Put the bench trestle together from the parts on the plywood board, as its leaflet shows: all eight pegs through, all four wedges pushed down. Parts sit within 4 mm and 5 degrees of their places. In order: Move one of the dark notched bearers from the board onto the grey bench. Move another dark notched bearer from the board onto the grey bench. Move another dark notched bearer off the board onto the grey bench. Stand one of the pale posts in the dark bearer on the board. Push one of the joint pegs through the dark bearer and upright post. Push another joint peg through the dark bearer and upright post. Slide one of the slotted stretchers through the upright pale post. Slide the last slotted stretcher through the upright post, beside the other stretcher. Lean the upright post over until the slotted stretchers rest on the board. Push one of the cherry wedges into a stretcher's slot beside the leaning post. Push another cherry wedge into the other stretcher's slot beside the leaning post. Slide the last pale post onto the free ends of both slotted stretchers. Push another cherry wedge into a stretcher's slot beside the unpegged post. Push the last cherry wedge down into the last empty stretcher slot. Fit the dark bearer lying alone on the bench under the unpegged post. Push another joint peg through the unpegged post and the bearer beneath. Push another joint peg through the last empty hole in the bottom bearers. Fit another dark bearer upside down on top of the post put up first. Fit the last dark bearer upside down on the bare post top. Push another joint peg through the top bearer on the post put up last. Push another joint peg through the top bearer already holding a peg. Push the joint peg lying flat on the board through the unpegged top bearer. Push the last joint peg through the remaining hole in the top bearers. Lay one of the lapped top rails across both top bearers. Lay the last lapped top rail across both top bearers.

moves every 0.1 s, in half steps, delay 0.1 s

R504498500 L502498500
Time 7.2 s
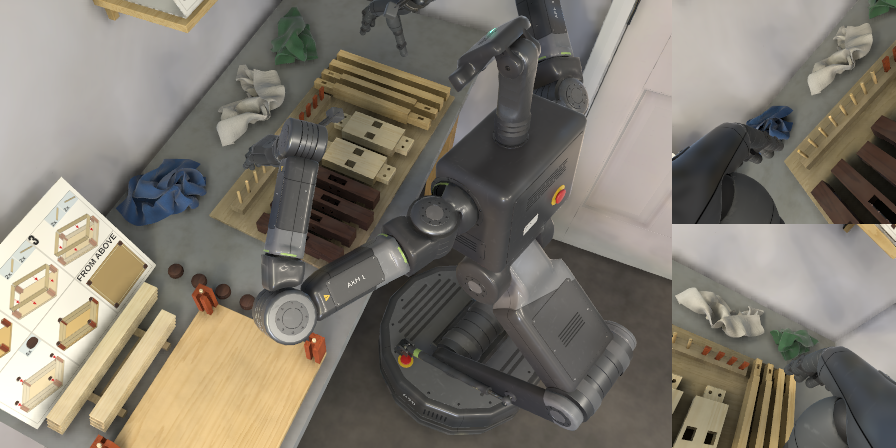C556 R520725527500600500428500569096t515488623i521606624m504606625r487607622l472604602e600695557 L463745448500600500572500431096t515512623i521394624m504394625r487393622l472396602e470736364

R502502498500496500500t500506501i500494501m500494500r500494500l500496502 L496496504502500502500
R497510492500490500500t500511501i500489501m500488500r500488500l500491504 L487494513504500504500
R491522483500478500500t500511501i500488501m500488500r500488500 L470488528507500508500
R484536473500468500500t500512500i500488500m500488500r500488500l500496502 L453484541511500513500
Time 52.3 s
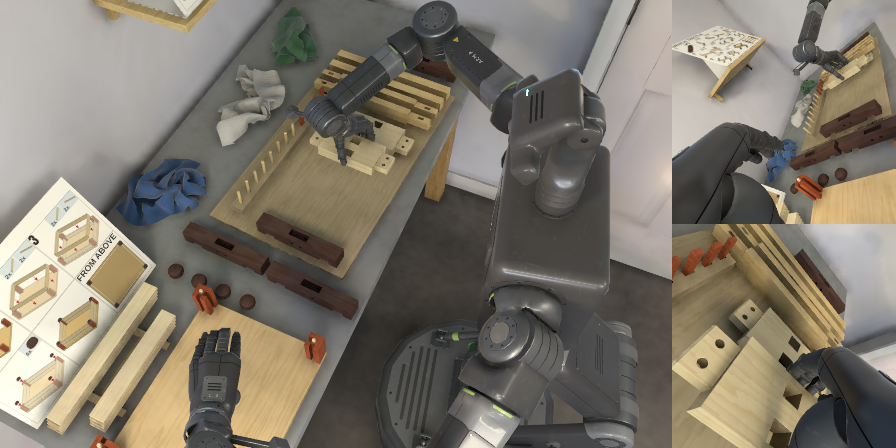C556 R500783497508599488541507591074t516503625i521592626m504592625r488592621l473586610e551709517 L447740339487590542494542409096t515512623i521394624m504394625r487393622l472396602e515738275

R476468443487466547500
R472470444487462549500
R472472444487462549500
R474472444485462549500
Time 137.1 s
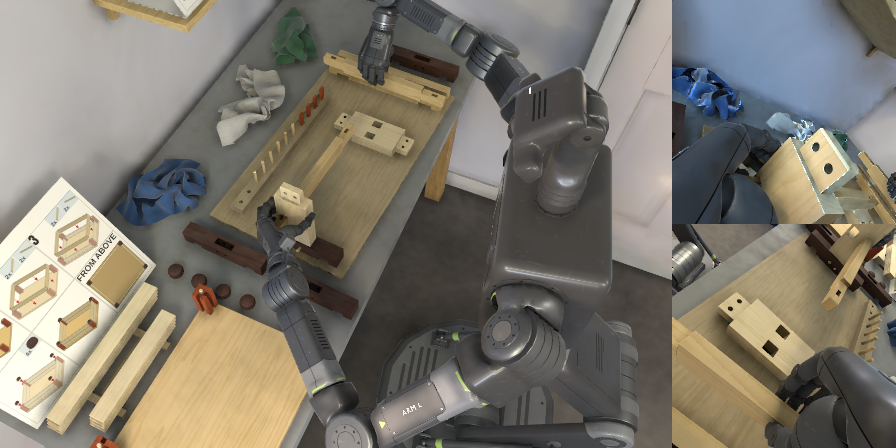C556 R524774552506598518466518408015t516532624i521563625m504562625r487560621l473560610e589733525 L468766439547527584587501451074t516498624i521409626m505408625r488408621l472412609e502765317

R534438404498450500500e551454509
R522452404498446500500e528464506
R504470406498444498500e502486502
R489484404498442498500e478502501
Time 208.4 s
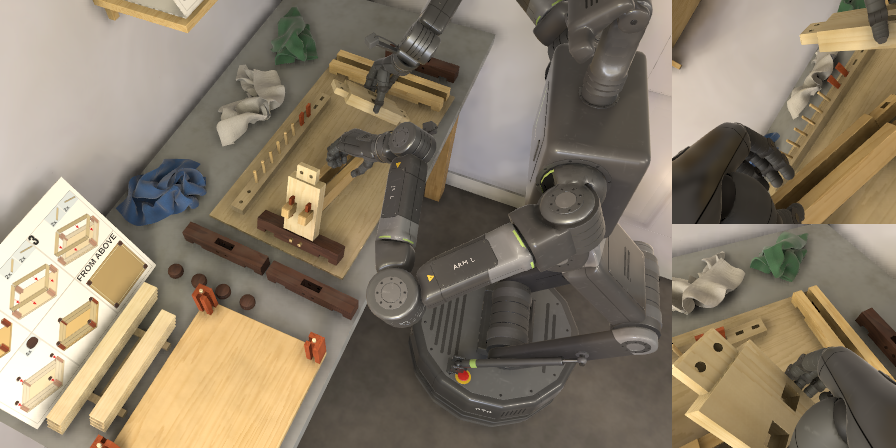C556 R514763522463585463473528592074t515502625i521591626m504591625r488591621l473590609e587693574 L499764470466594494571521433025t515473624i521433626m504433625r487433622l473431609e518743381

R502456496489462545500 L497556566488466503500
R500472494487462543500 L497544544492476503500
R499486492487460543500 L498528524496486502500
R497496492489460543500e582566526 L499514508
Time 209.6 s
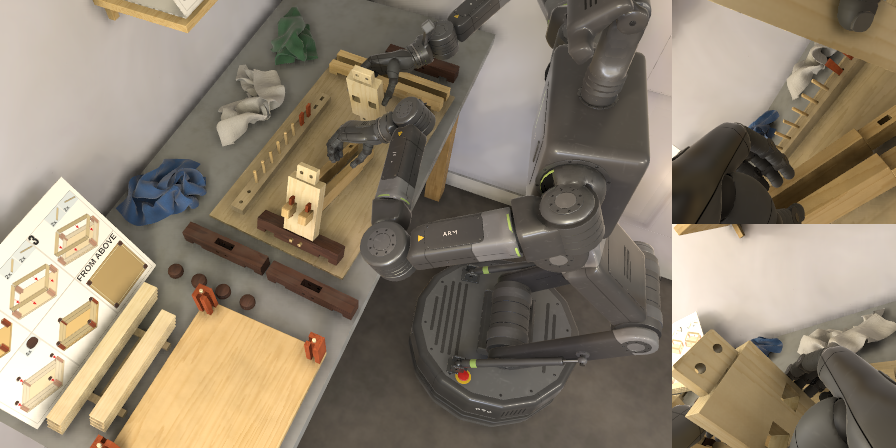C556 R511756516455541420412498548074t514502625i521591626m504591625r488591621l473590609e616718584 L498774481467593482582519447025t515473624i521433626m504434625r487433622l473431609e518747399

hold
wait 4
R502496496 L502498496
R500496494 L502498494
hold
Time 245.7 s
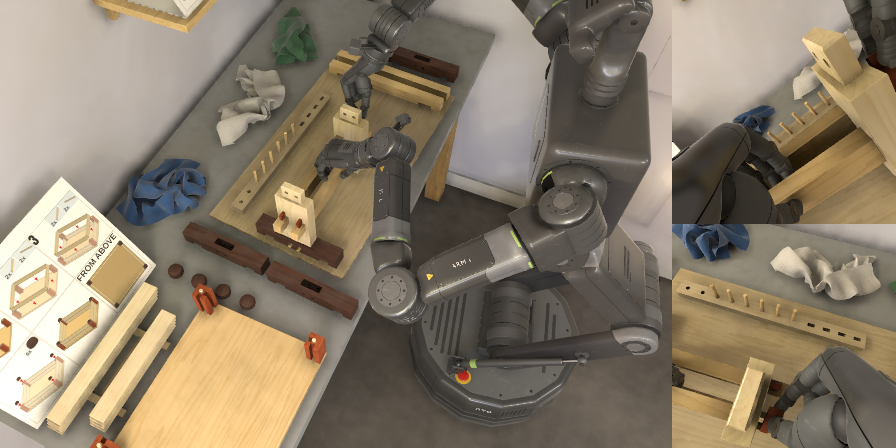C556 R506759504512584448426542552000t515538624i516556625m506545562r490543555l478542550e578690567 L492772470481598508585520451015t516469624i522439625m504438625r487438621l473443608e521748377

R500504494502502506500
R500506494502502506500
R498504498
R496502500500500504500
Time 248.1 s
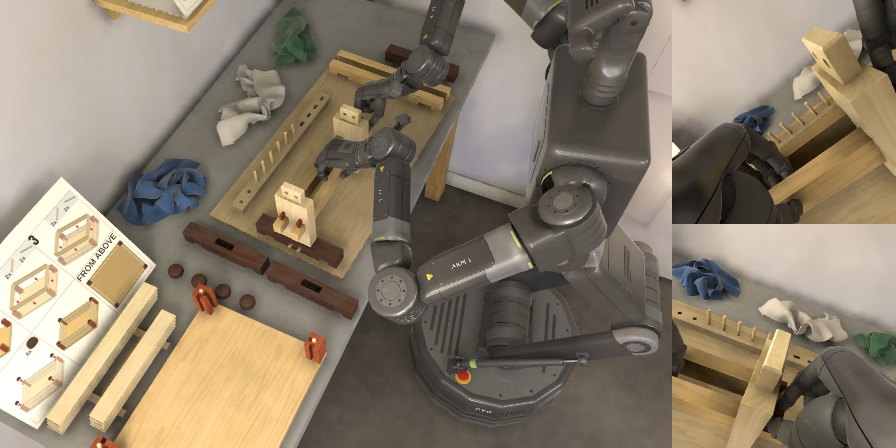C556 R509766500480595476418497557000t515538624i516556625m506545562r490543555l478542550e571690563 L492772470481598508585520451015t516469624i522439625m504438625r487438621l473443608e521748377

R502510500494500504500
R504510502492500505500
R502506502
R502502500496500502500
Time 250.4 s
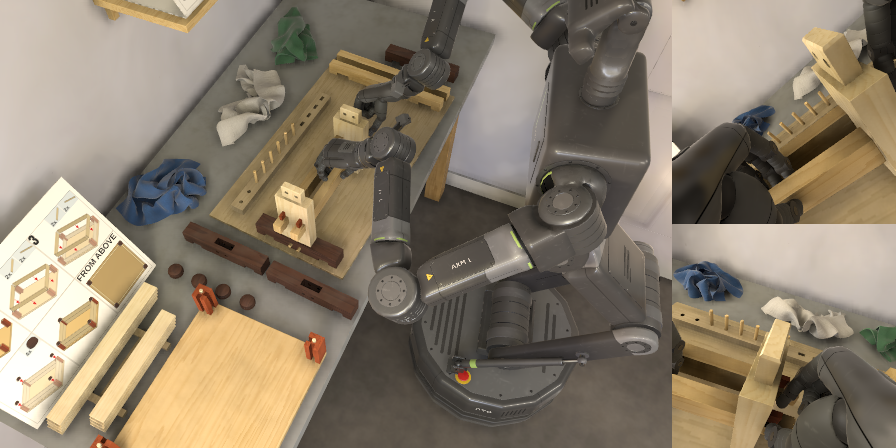C556 R509769501477593471418497557007t516531624i515564626m506543572r490541566l479539559e572693565 L492772470481598508585520451015t516469624i522439625m504438625r487438621l473443608e521749377

R504494504m500500502
R507488508m500500502
R509482511
R511478511
R509478511
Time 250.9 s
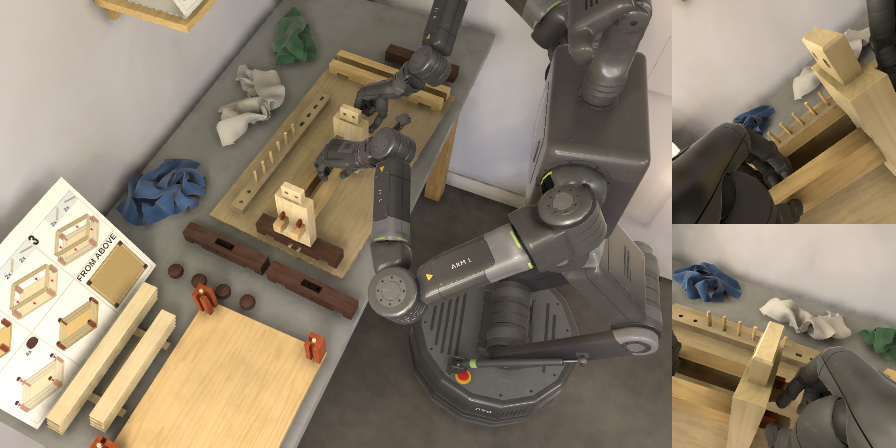C556 R510767502477593471418497557007t516531624i515564626m507543574r490540566l479539559e575692566 L492772470481598508585520451015t516469624i522439625m504438625r487438621l473443608e521749377

R507482512
R505490508
R504494504
hold
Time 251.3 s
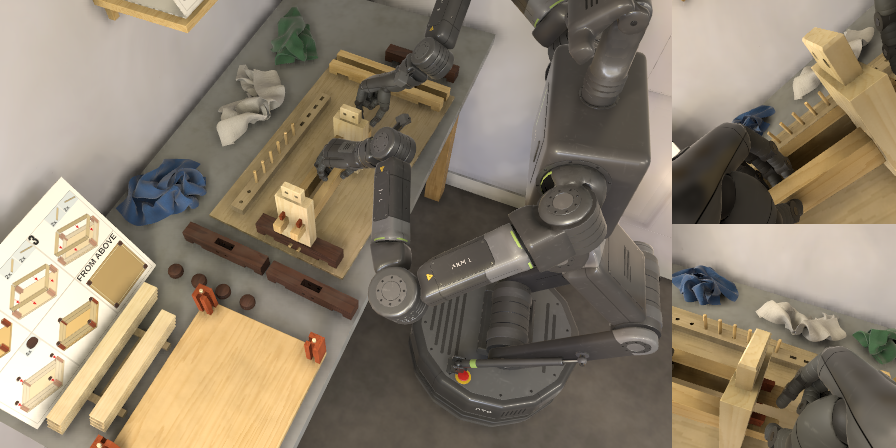C556 R511764504477593471418497557007t516531624i515564626m507543574r490540566l479539559e578691568 L492772470481598508585520451015t516469624i522439625m504438625r487438621l473443608e521749377

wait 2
Rt499498500i500502500m500500501
Rt499489502i500512502m499501511r500500503l500500501
Rt499475503i501526502m498510532r499502527l501498514
Rt500468500i503532499m497538546r496528551l499510538
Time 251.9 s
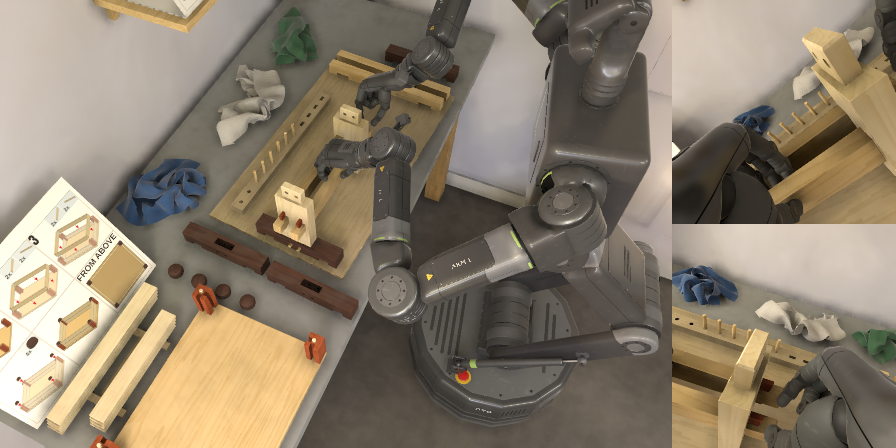C556 R511764504477593471418497557018t515524626i515572627m506543582r490540569l479538561e578691568 L492772470481598508585520451015t516469624i522439625m504438625r487438621l473443608e521749377

Rt501469496i504527496m498559536r497559548l494542546
Ri505517497m500550516r499557525l492564526 Li498515494r501504498
Ri503508498m501525502r501532505
Rm500509499r501513498l499523494
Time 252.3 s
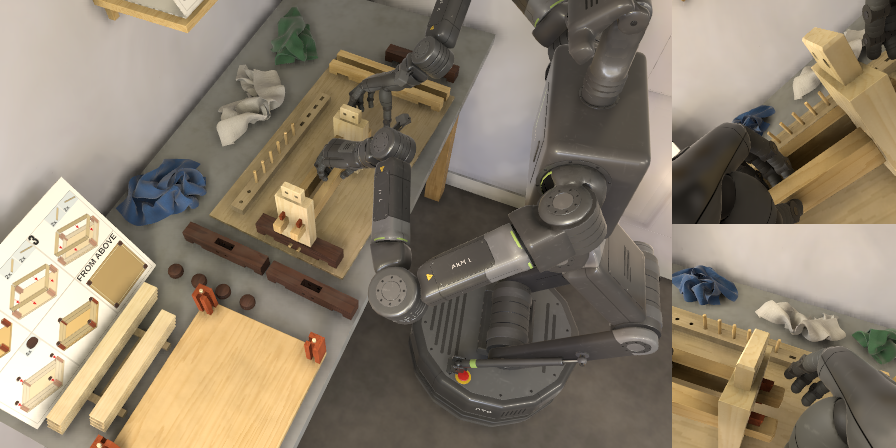C556 R511764504477593471418497557094t515491624i520603625m504598626r487591623l473578610e578691568 L492772470481598508585520451015t516469624i522439625m504438625r487438621l473443608e521749377

Rr500509499l500509496
Rm500502500 Li499514495r500503499
hold
R502498500t500508501i500493501m500497500r500497500l500497502
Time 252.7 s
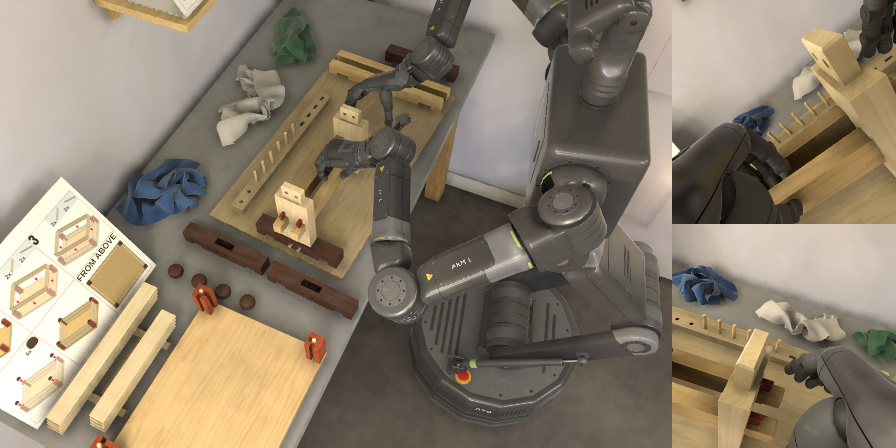C556 R511764504477593471418497557096t515488623i521606624m504607625r488607622l472603603e578691568 L492772471482598508585520451015t515468624i520439625m504438625r488438621l473443608e521749377

R505502512502494500500t500513502i500487502m500491500r500491500l500492504
R510506529504486500500t500516501i500485501m500488500r500489500l500490504
R518512557506472502500t499513500i500488500m500488500r500489500l501491504e578536553
R523516579510460501500t500511500i500489500m500488500r500489500l500492502e609554565
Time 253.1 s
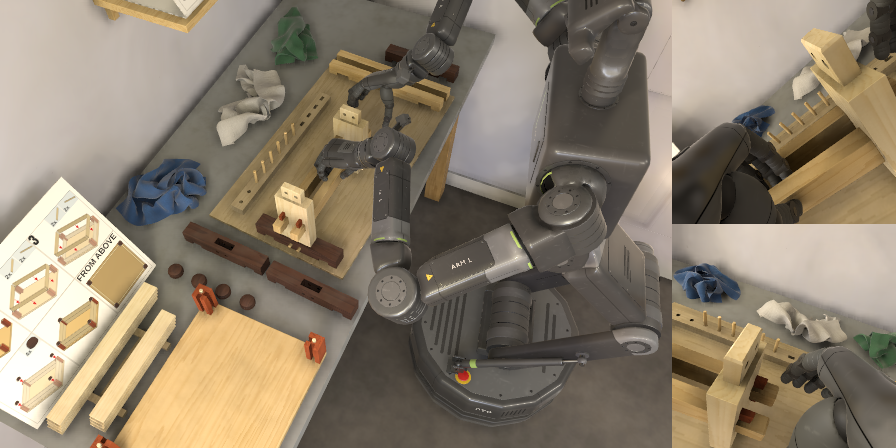C556 R512765509480594472413496549072t515505625i521589625m504594625r488595622l472592608e585693573 L492772470482598508585520451015t515468624i520439625m504438625r488438621l473443608e521749377

R531522600512452503500t500512500i500488500m500488500r500489500l500491501e633568563
R533524608514448503500t500507500i500490500m500488500r500489500e635552547
R531522604514450503500t500504500i500495500m500494500r500489500l500495500e616532528
R526520590512454501500t500503500i500498500m500495500r500495500l500495500e587516514
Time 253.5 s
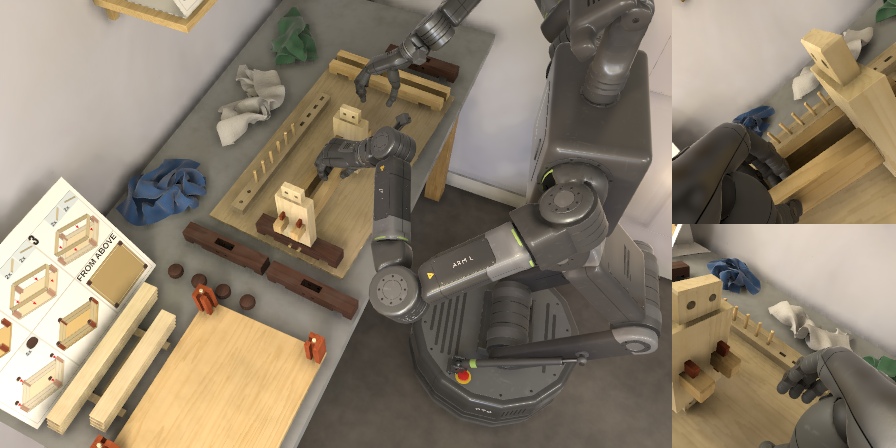C556 R519770530488596474402492517049t515515624i521577626m504580625r488581622l472583609e610703583 L492772471481598508585520451015t515468624i520439625m504438625r488438621l473443608e522749377

R521516579510458501500t500502500i500498500m500499500r500496500
R521514577510460501500t500511498i500493499m500497499
R523516573510462501500t500501500i500499500m500499500e542528505
R523514571510464503500i500502500m500498500e536534506
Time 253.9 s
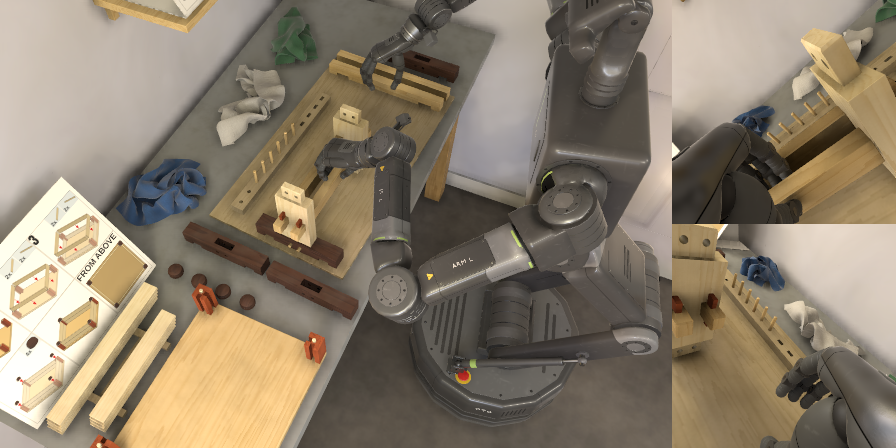C556 R523774546493597478401491490038t515522624i521572625m504577625r488577622l472579609e621706584 L492772471481598508585520451015t515468624i520439625m504438625r488438621l473443608e521749377

R525518574512462501500e528536502 Le500500502
R524518583512456501500e518530501 Le500498500
R528520590512452501500e506524500
R531522600512448503500e494518498
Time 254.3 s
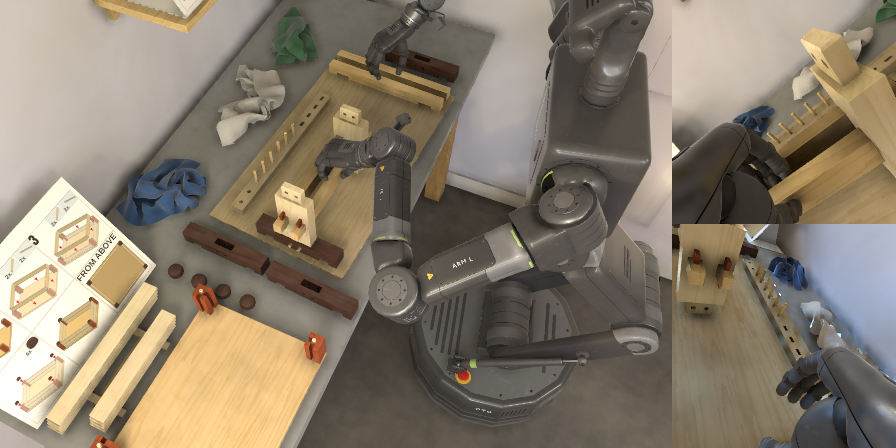C556 R528778562498599484408492463043t515518624i521576625m504576625r488577622l472579609e625713584 L492772471481598508585520451015t515468624i520439625m504438625r488438621l473443608e521748377

R533524608514442503500
R534526614516440503500
R534526614516440503500
R533524608516444503500
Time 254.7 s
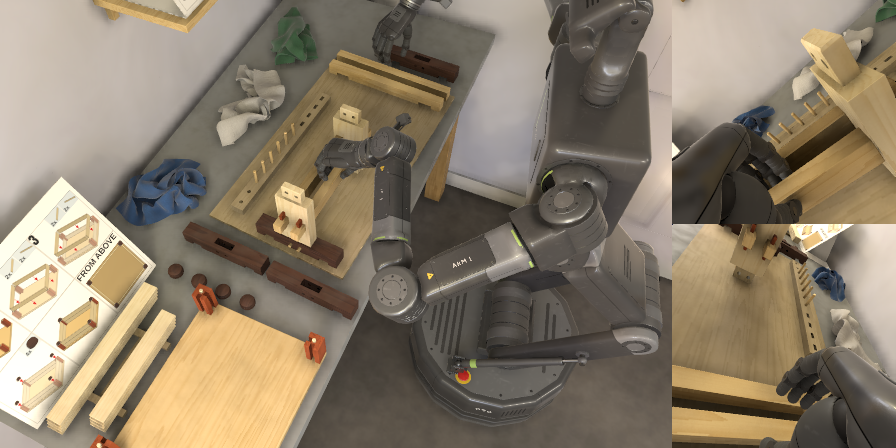C556 R534783585500600493429495430043t515518624i521576625m504576625r488577622l472579609e619715584 L492772471481598508585520451015t515468624i520439625m504438625r488438621l473443608e521748377

R528520592514452503500
R523514569510464501500
R515508545508476499500e458502495
R507504522506486500500
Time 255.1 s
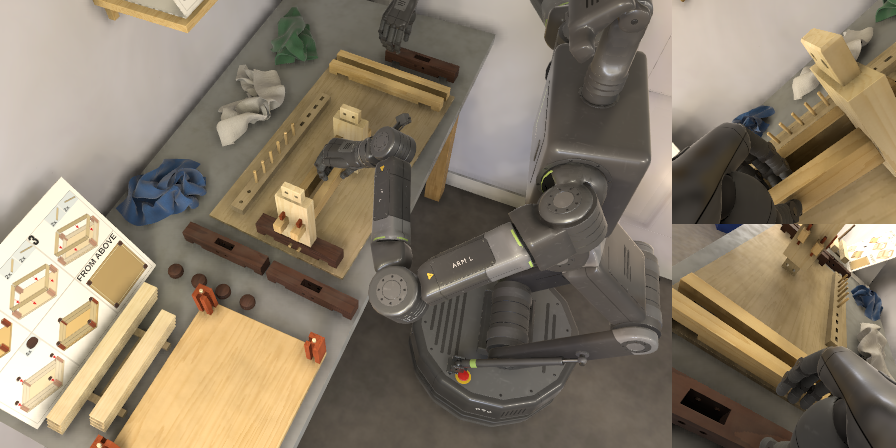C556 R539787600500600499450499414043t515518624i521576625m504576625r488577622l472579609e609717583 L492772471481598508585520451015t515468624i520439625m504438625r488438621l473443608e521748377

hold
hold
hold
hold
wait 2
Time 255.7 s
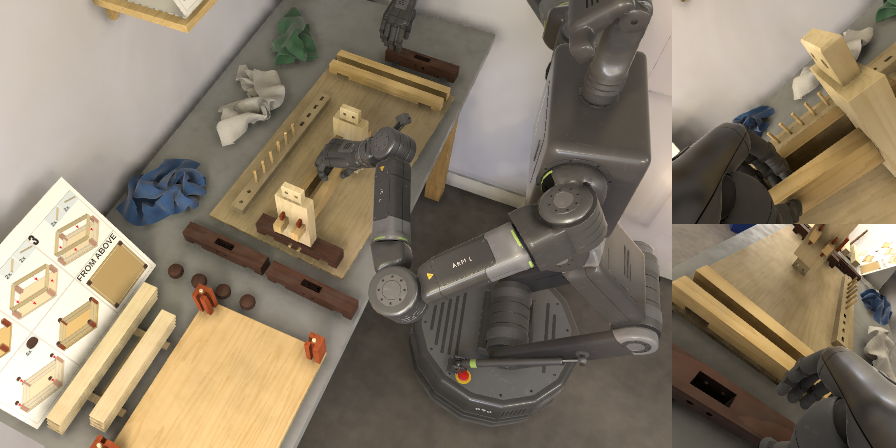C556 R539787601500600500452500412043t515518624i521576625m504576625r488577622l472579609e608717583 L492772471481598508585520451015t515468624i520439625m504438625r488438621l473443608e521748377

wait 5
R502502498
R502510498
R502520498
R500526498 Li501514495m500506498r500502500
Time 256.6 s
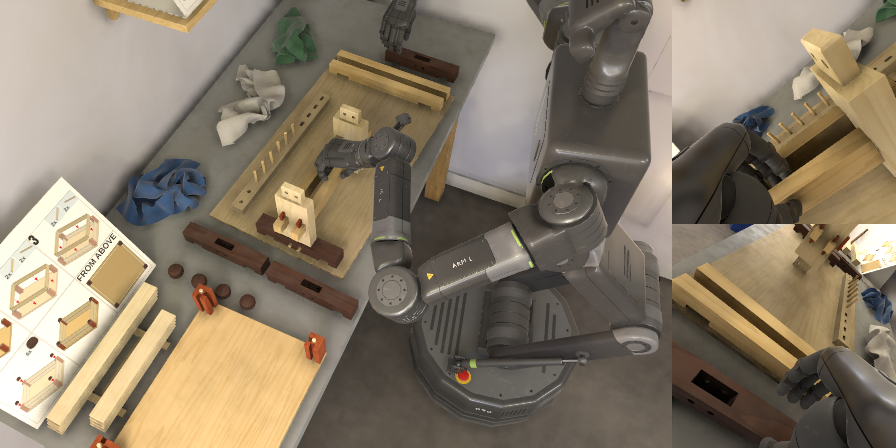C556 R539790601500600500452500412043t515518624i521576625m504576625r488577622l472579609e607718583 L492772471481598508585520451015t515468624i520439625m504438625r488438621l473443608e521748377

R500530498
R500532496
R502530498
R502524498 Lr500503499
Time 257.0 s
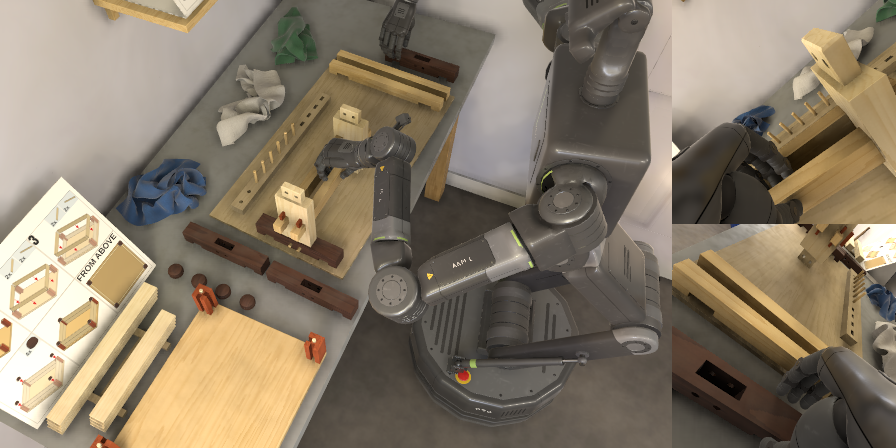C556 R539796601500600500452500412043t515518624i521576625m504576625r488577622l472579609e605721582 L492772471481598508585520451015t515469624i521439625m504438625r487437621l473443608e521748377

R500514498
R500506498
hold
R502498498
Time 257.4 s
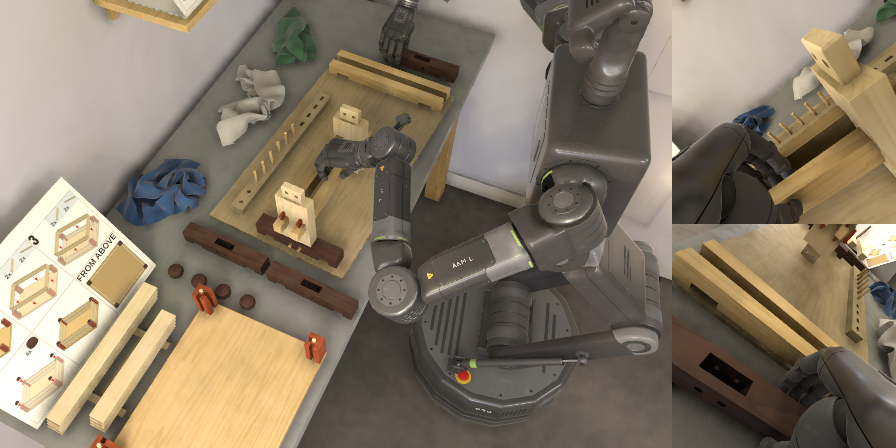C556 R538799601500600500452500412043t515518624i521576625m504576625r488577622l472579609e604722582 L492772471481598508585520451015t515469624i521439625m504438625r487438621l473443608e521748377

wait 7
R502496496t500501500i500499500m500499500r500498500l500498500
Rt500505500i500495500m500495500r500494500l500494500
hold
Rt500505500i500495500m500495500r500494500l500494500
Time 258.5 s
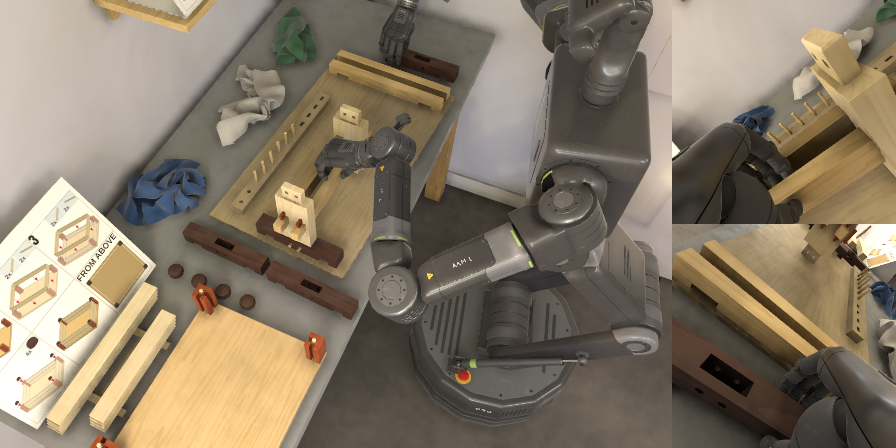C556 R539799601500600500452500412036t515521625i521572625m504572625r488572622l472574609e604722582 L492772471481598508585520451015t515469624i521439625m504438625r487438621l473443608e521748377

Rt500504500i500495500m500495500r500494500l500495500
Rt500499500i500495500m500495500r500499499l500495500
Rt500508498i500497499m500499499r500498499
Rt501522495i500492498m500498499r500497499
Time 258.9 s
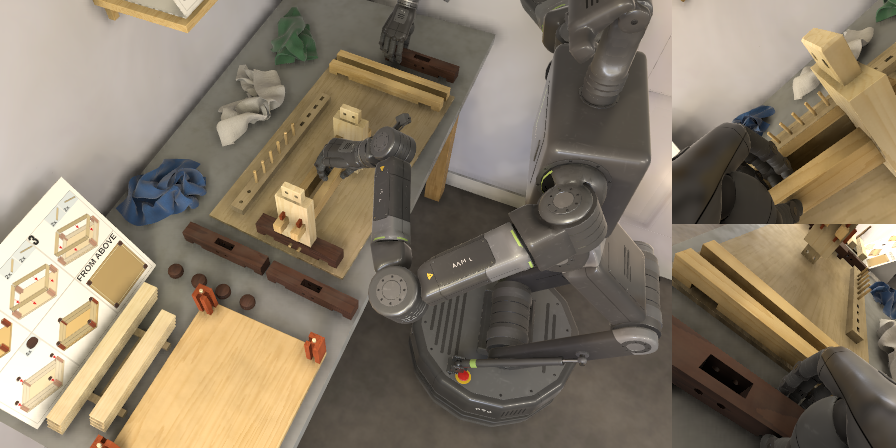C556 R539799601500600500452500412033t515521625i521569626m504569625r488569621l472568609e604722582 L492772471481598508585520451015t515469624i521439625m504438625r487438621l473443608e521748377

Rt503532490i500487496m500495498
Rt503532489i499485496m500493498r500496499l501498500
Rt502532489i499483495m500491497r500495499
hold
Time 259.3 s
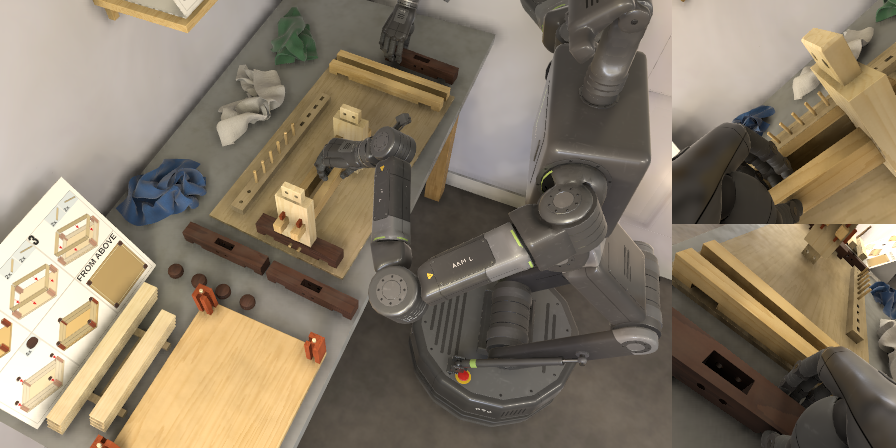C556 R539799601500600500452500412030t516524624i520570625m504569625r487569622l472567609e604722582 L492772471481598508585520451015t515469624i521439625m504438625r487438621l473443608e521748377

Rl500498500
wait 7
Rt500531489r501495499l500498500
hold
hold
R502488498
R502478498
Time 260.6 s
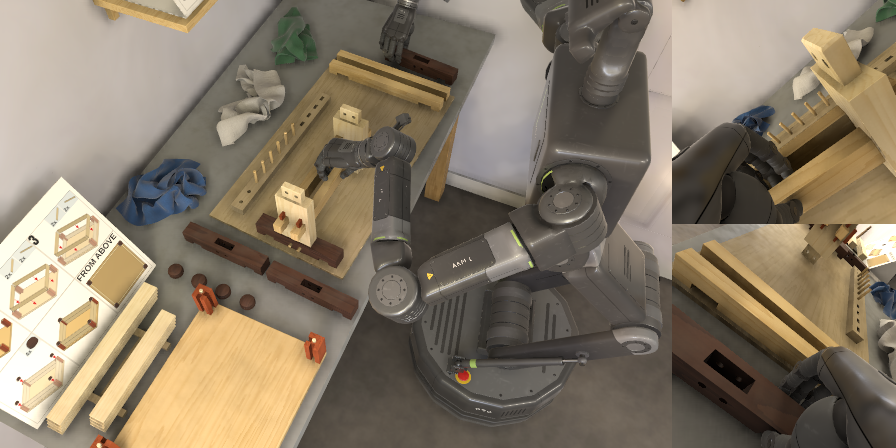C556 R539798601500600500452500412030t516524624i520570625m503569625r488568622l472566609e604722582 L492772471481598508585520451015t515469624i521439625m504438625r487438621l473443608e521748377

R502460498 L500496496
R500448496 L500494494502498500500
R493440484 L497492492504498498500
R482442465e512472503 L497488492506500498500
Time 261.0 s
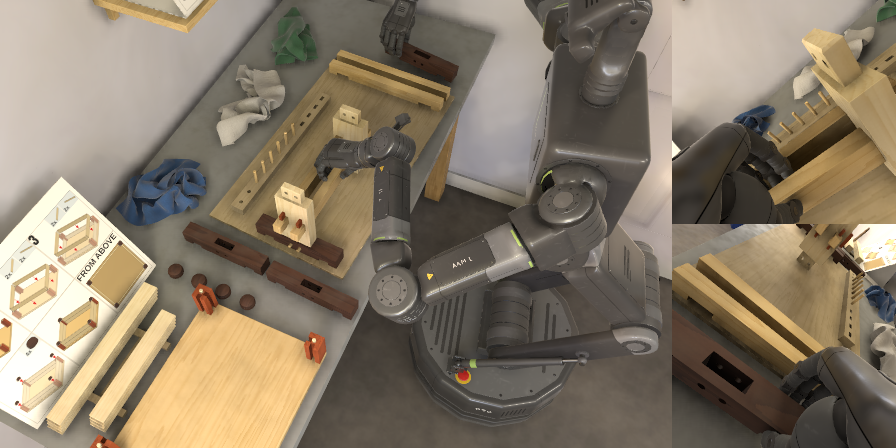C556 R538790600499600501452500412030t516524624i520570625m503569625r488568622l472566609e608718583 L492772470482598509585520452015t515469624i521439625m504438625r487438621l473443608e522748376

R468454436t499531489m501492498 L497484490508500497500
R454470413500500500500 L497480488510500497500
R443484392500498502500 L495478486510500497500
R436490382e474494496 L495480488510500495500
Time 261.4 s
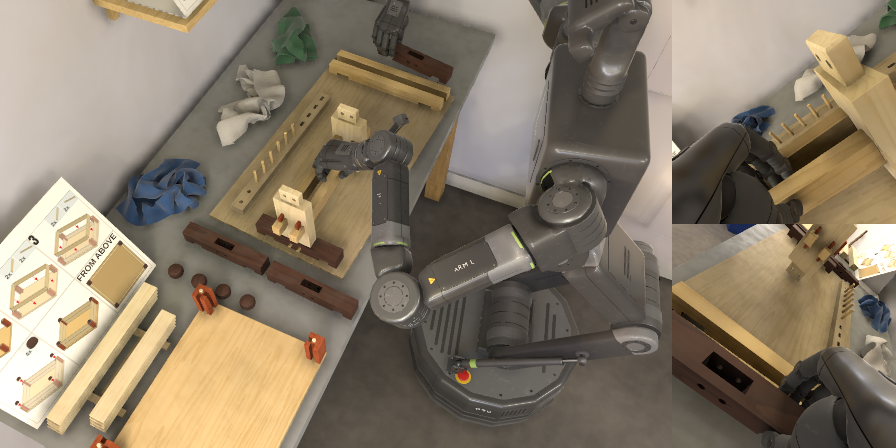C556 R530784585499600501452501412030t516524624i520569625m504569625r488568622l472566609e608715583 L491770469485598514586520453015t515469624i521439625m504438626r487438621l473443608e522748373

R433492376500498504500e463488492 L497480490510500495500
R433492376 L497480490510500495500
R435494374500498504500 L497480490508500497500
R435496374t498531489l501498499 L499484490508500497500
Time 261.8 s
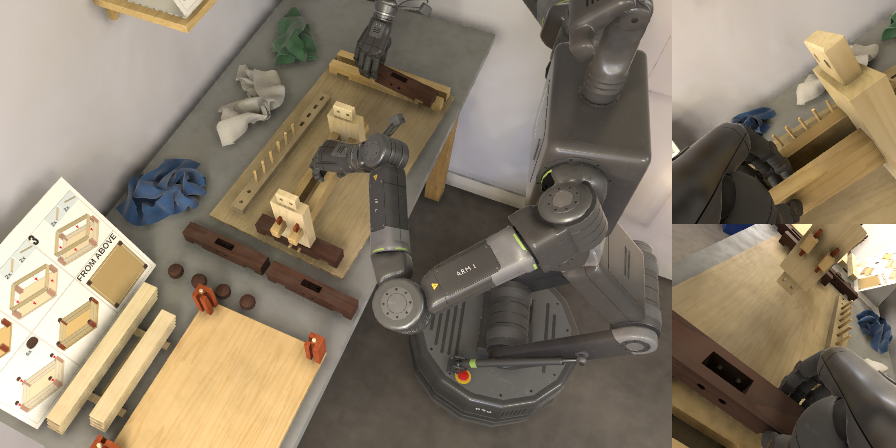C556 R516783561497600502453500412030t516524624i520569625m504569625r488568622l472566609e600713581 L490767467488597519586520454015t515469624i521439626m504438626r487438621l473443608e523747370

R433494376502498504500e428492477 L499482492508500497500
R433492376502498504500e424484471 L499482492510498495500
R436494380e421486465 L499482492
R440498388500498502500e423498461 L499482492508500497500
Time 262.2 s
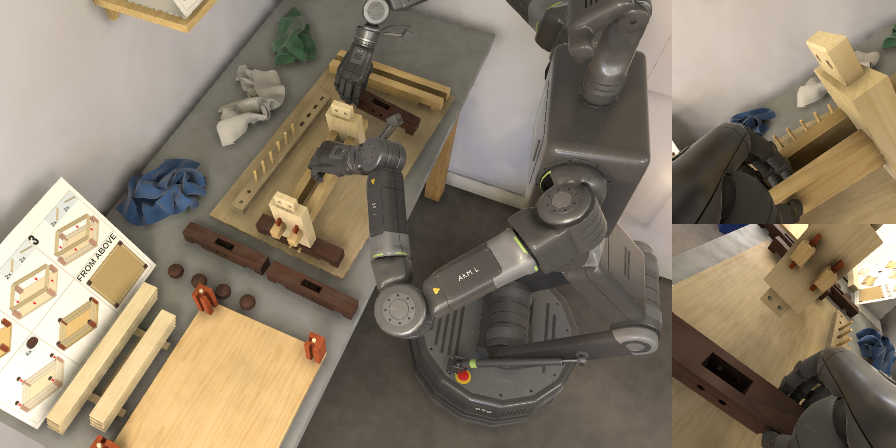C556 R503783537495600503455501411030t516524624i520569625m504569625r488568622l472566609e585711576 L490765466491597524587520455015t515469624i521439626m504438626r487438621l473443608e524747368

R449508405500498504500e429504461 L502486494
R463518424e444510466 L502488496506500498500
R477526449e458514473
R486528469 L502490498504500500500
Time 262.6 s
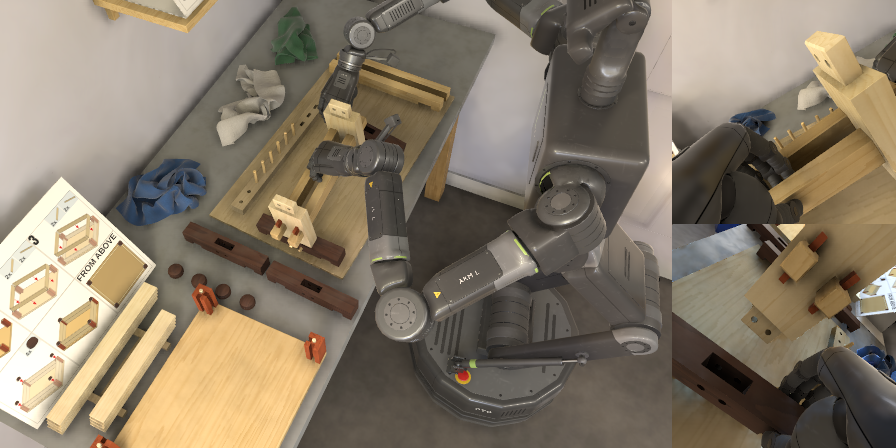C556 R494786522494600503455500410030t516524624i520569625m504569625r488568622l472566609e574712569 L489764466492596527587520455015t516469624i521439626m504438626r487438621l473443608e524747367

R493524482
R497516490 L502492498
R500506494
Rt497531489l500499500
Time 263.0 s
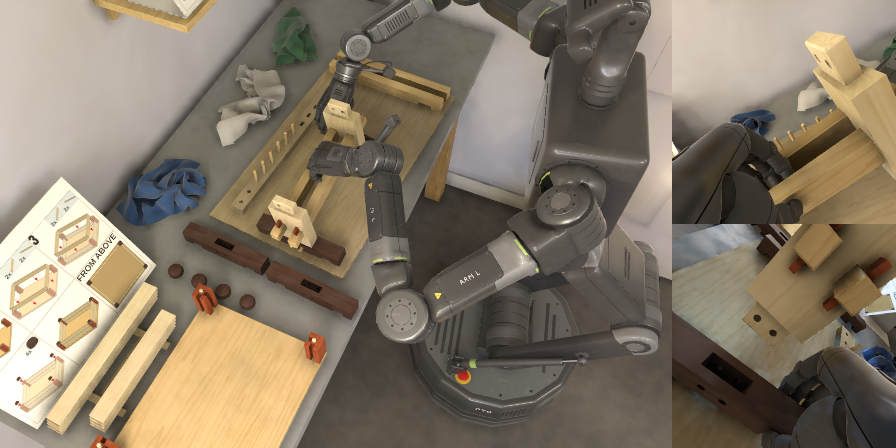C556 R493791519494600503455500411030t516524624i520569625m504569625r488568622l472566609e572715567 L489764466492596528587520455015t516469624i521439626m504438626r487438621l473443608e524747366

R502496498
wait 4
L504492500
hold
R504496500
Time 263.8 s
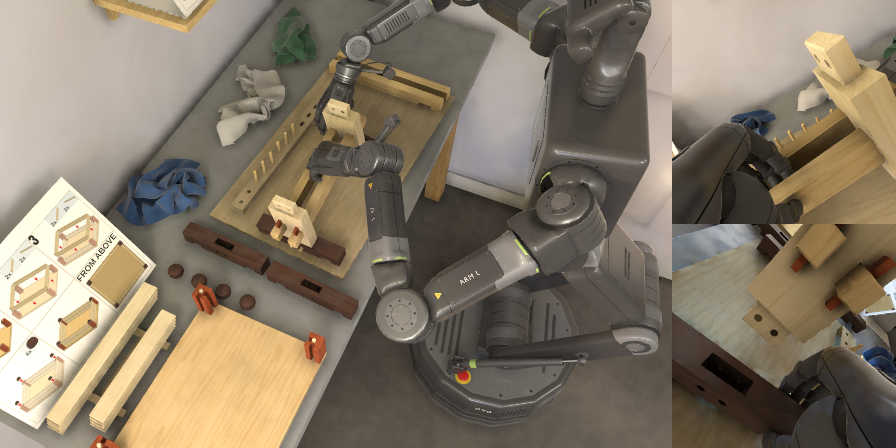C556 R493791519494600503455500411030t515524624i520569625m504569625r488568622l472567609e572715567 L489764466492596528587520455015t516469624i521439626m504438626r487438621l473443608e524747366

L504492500
R502496500
hold
hold
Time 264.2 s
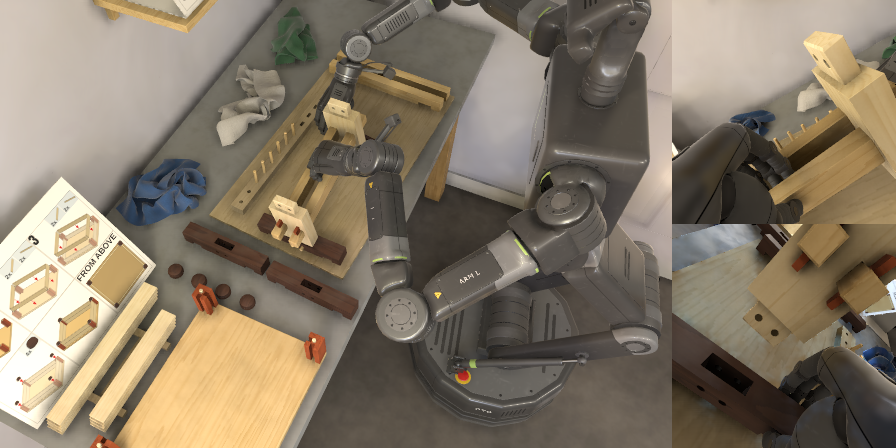C556 R493791520494600503455500411030t515524624i520569625m504569625r488568622l472567609e572715567 L490764466492596528587520455015t516469624i521439626m504438626r487438621l473443608e524747366

R500500496500498496500
R497504490498498494500
R495508482495498490500
R493512478493498486500
